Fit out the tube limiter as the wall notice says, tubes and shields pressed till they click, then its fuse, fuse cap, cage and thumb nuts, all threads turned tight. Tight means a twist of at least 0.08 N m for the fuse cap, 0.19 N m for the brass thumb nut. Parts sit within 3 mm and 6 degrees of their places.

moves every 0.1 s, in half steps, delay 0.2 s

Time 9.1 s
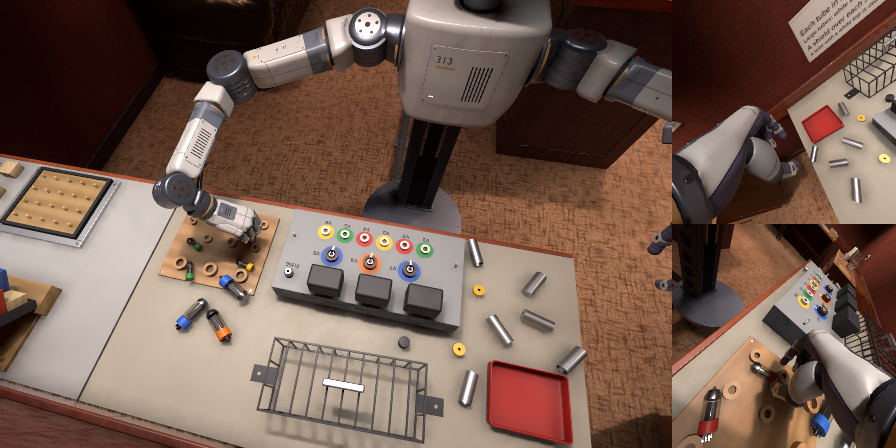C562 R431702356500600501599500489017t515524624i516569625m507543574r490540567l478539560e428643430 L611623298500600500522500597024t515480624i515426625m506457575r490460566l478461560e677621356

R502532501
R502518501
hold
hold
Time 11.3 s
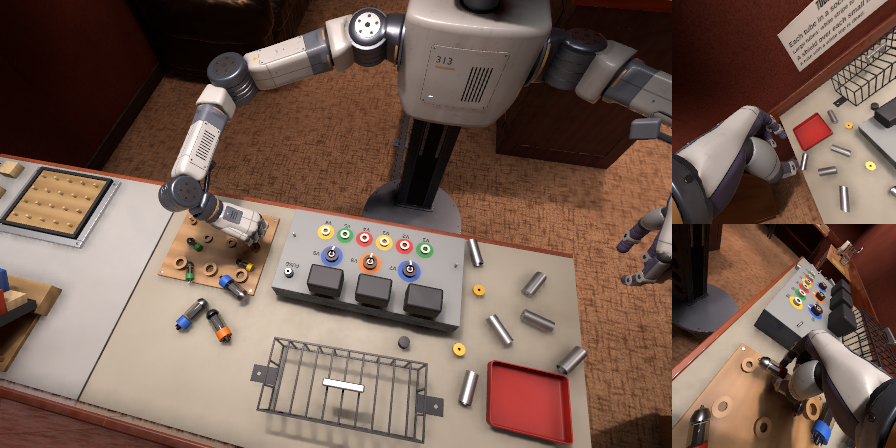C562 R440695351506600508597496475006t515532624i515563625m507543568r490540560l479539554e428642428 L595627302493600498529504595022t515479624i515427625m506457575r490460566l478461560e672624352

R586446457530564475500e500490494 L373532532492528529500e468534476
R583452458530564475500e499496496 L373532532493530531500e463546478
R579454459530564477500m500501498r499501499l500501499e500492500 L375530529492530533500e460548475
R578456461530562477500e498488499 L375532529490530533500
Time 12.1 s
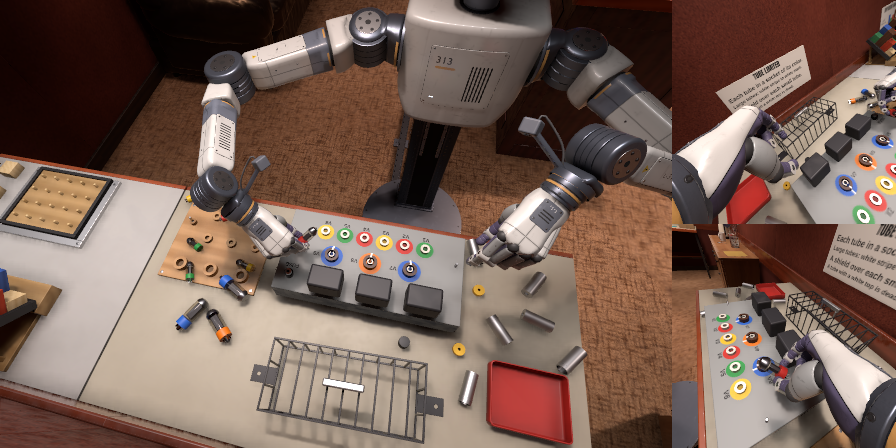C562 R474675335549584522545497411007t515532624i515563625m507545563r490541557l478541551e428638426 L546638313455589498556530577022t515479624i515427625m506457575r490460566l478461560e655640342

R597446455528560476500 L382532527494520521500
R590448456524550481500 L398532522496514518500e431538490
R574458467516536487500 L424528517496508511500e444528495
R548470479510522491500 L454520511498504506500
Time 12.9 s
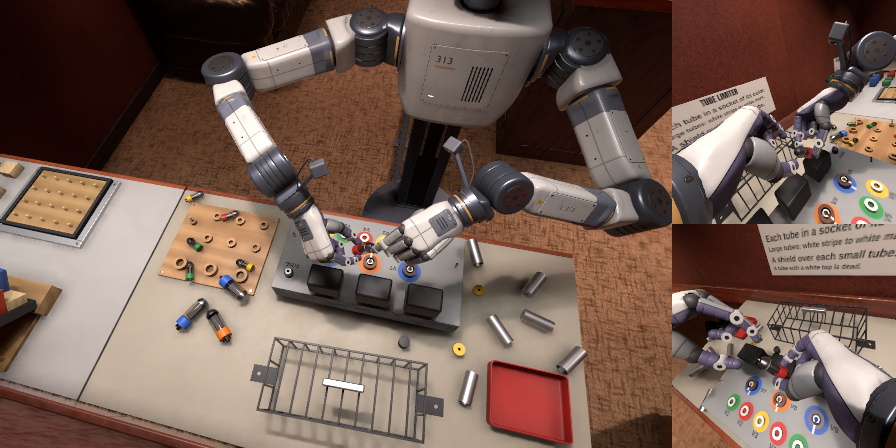C562 R501659323573568508495517402007t515532624i515563625m507545563r490542556l478542551e430633417 L513648321439579503561545565022t515479624i515427625m506457575r490460566l478461560e635652339

hold
hold
L484520503499500502500t500495500i500504500
L469536504500498506500
L461544507t500495500i500504500
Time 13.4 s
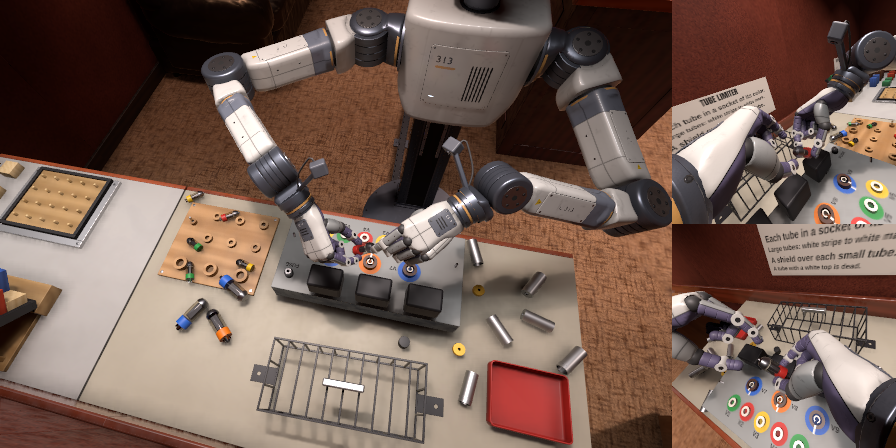C562 R501659323573568508495517402007t515532624i515563625m507545563r490542556l478542551e430633417 L513648320438579502561546565021t516478624i515428625m506457575r490460566l478461560e635653339

L469532504t500496500i500504500
L482518504t499496500i499504500
Lt499496500i499504500
Lt500495500i500505500
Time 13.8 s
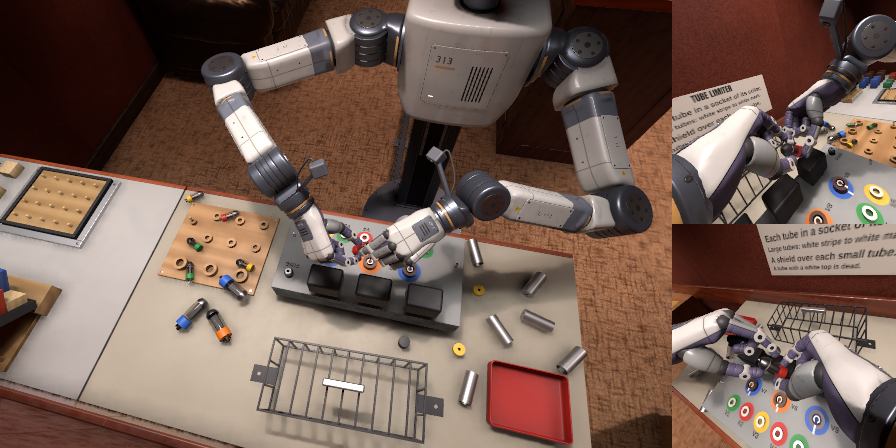C562 R500659323573568508495517402007t515532624i515563625m507545563r490542556l478542551e430633417 L506655321437577502560547565012t515472625i515433625m506457575r490460566l478461560e630658340

Lt500498500i501505500
Lt500501500i501505500
Lt500497499i500502499
Lt501491498i501505498m500500498r500500499l501500498
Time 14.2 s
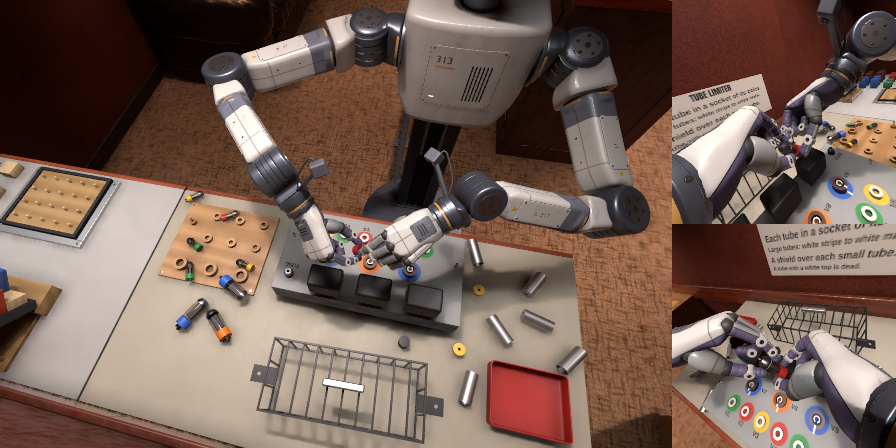C562 R500659323573568508495517402007t515532624i515563625m507545563r490542556l478542551e430633417 L506655322437577502559547565009t515471625i516437626m507457575r490460566l478461560e630659340

Lt501486496i501509497m500500497r500500497
Li501510497m500500497l501500497
Rt501505499i501495499r500501500 Lm500500497r500500497
Rt499500500i500499500r500500499 Lm500500497r500500497l501500497
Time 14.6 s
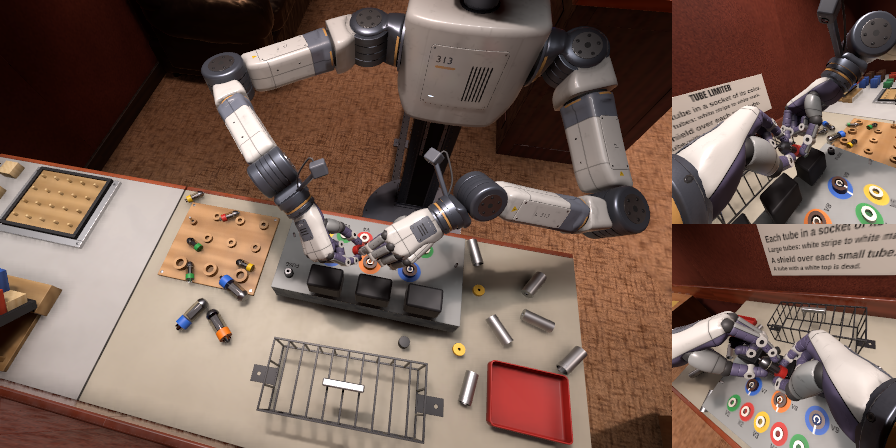C562 R500659323573568508495517402007t515532624i515563625m507545563r490542556l478542551e430633417 L507655322437577502559547565006t515468624i515437625m507457572r490460563l479461558e630659340

Rt500498500i500502500r500499500 Lm500500497r500500497
Rt500496500i500504500r500499500 Lm500500497r500500497l500500498
Rt500492500i500506500m500499503r500499502l500499501 Lm500500497r500500497l500500498
Ri500506500m500499506r500499503l500499503
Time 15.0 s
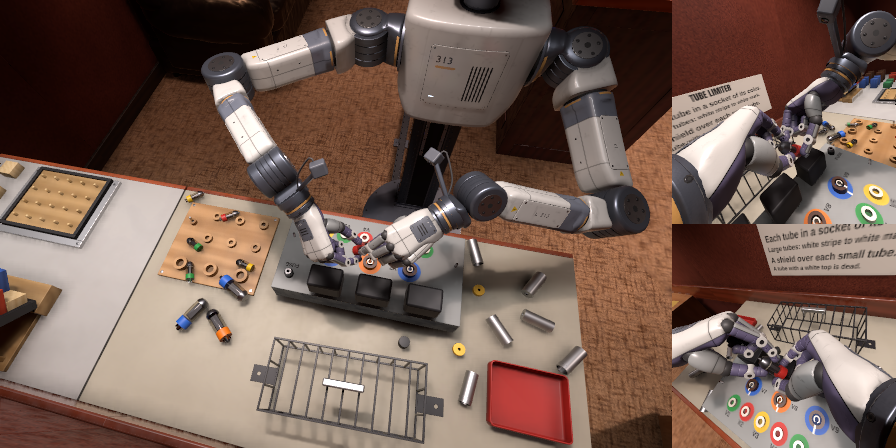C562 R500659323573568508495517402011t515530625i515566625m507545563r490541556l478542550e430633417 L506655322437577502560547565006t515468624i515437625m507456568r491460560l479461555e630659340

Ri500502500r500499507l501497504 Li502511497m500500497r499499498l500499498
Rm499500506l501499505
R487492500m499499505
R463478501r500500502l500500502 Lm500499498r500499499l500499499
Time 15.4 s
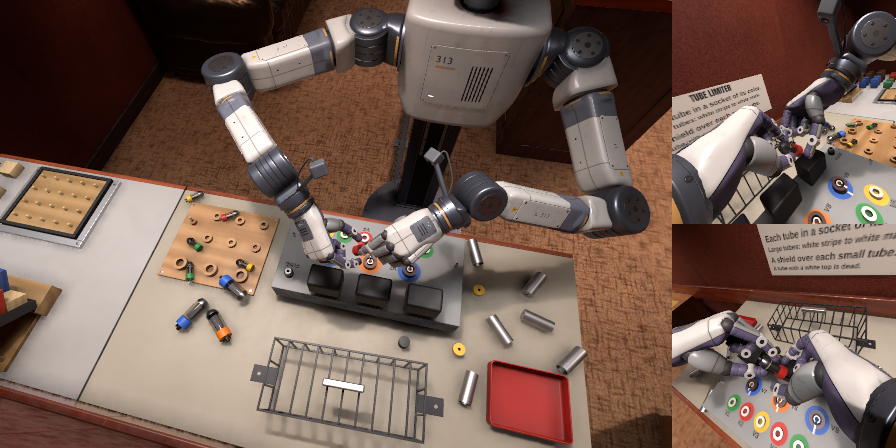C562 R501659323573568508495517402019t515523625i515571625m507544570r490540562l479539555e430633417 L506655322437577502559547565006t515468624i516437625m507456565r490459557l479460552e630659340

R429478513499498502500m500500502r500500502l500500502 L500504506497504497500
R399496531496492505500m500500502r500500502 L498514516495512492500
R382524548495488507500l500500502 L499524527488520485500r500498499l500499499
R379538556493486508500r500500501e484504577 L496530535484528479500
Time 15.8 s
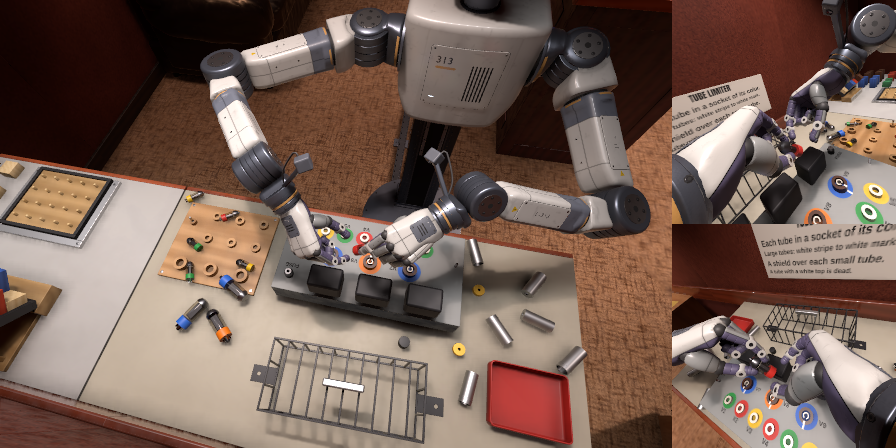C562 R489657325572569509497516401019t515523625i515571625m506543573r490540565l478539558e428633423 L507656323438579502562547563006t515468624i516437625m507455563r490458556l478459551e630658340

R382546559493484508500e488500572 L497530537479534477500
R384550560492482510500e492496563 L498530535477538475500
R387552559491480512500 L498530533478540473500
R387552559491480514500 L495528532478540473500
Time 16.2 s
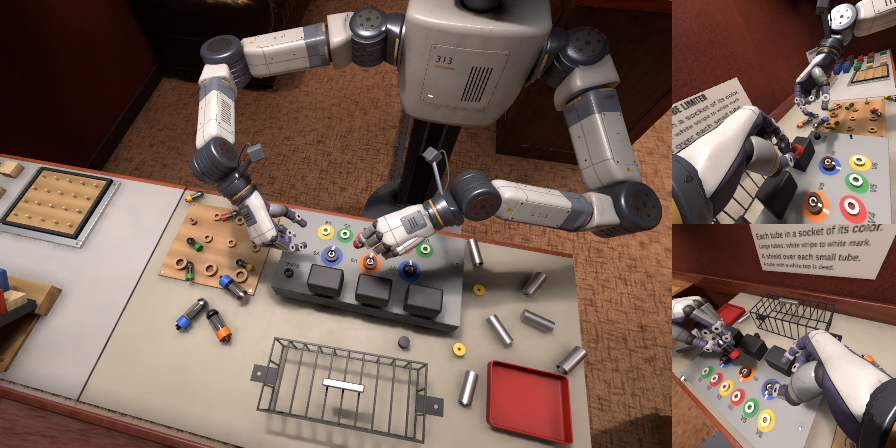C562 R466665336567573512506511401019t515523625i515571625m506543574r490540566l478539559e426634436 L506662330451587503580543542006t515468624i516437625m507455563r490457556l478458551e630651338

R388554561491480512500 L495528532478540473500
R386554561491480512500 L495528532478540473500
R386552561490480511500 L497528533478540473500
R389552559489480513500 L497530533478540473500
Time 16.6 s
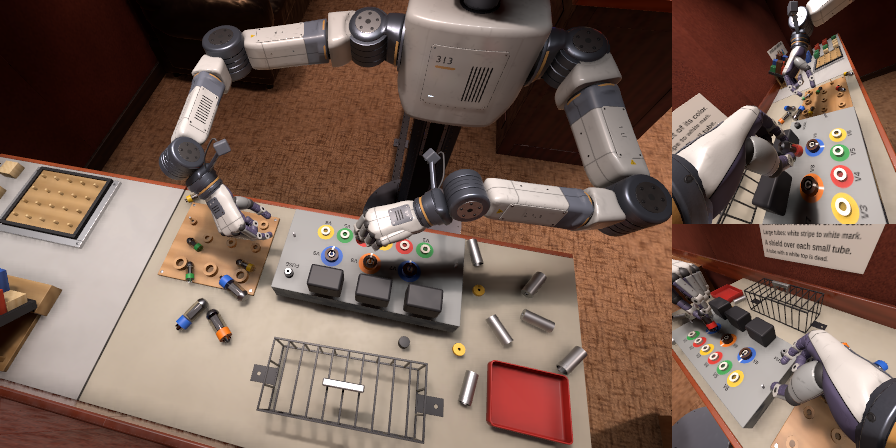C562 R444675348559579516518506402019t515523625i515571625m506543574r490540566l478539559e426634444 L506668336468595501594531514006t515468624i516437625m507455563r490457556l478458551e626643335

R386554561491480512500 L498532535478538473500
R388554561491482512500 L497534537478538473500t502490497
R391556560494484511500 L498538535479534475500
R398556558495486509500 L497540531482530479500
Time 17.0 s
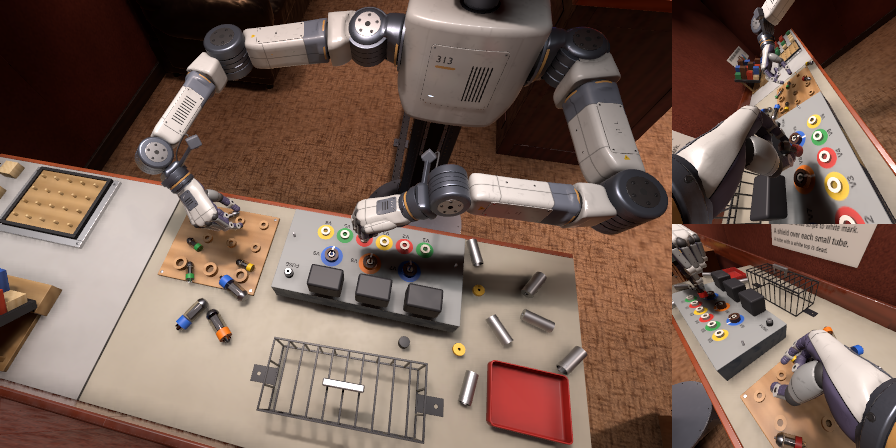C562 R423685359551584517529502404019t515523625i515571625m506543574r490540566l478539559e426636444 L506674342485599493598514486006t515468624i516437625m507455563r490457556l478458551e619639335

R419554547496490505500 L497538525488520485500
R449550535499494504500 L499532515e487504502
R478538520 L501524504e500502500
R495520509499498502500e499498496 L502512501
